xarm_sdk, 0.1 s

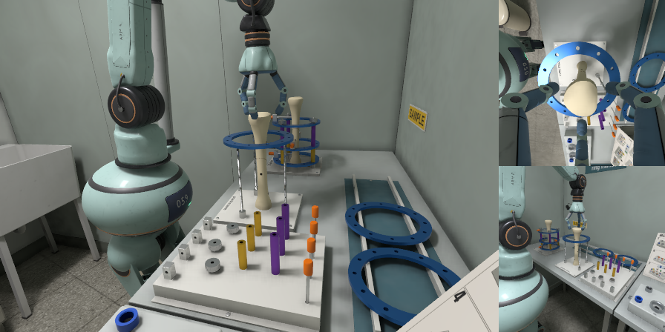R 364 -11 253, -1 -1 -100, 85 -52 0, 79, tips 0 -47 147, 42 24 147, -41 24 146. Base. Camera 544 -685 349, -29 90 -33, 96 29 -6
arm.set_servo_cartesian([364.1, -10.7, 252.8, -180.0, 0.8, 58.7])
arm.set_gripper_position(472)
arm.move_thumb(0.0, -47.1, 146.8)
arm.move_index(41.6, 24.4, 146.7)
arm.move_middle(-40.7, 23.7, 146.4)
base.move(0.0, 0.0, 0.0)

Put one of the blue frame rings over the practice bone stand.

arm.set_servo_cartesian([377.3, -4.2, 253.9, -178.5, 5.5, 50.7])
arm.set_gripper_position(358)
arm.move_thumb(0.0, -36.1, 146.8)
arm.move_index(31.6, 18.4, 146.7)
arm.move_middle(-30.7, 17.7, 146.4)
base.move(-0.1, 0.1, 0.0)
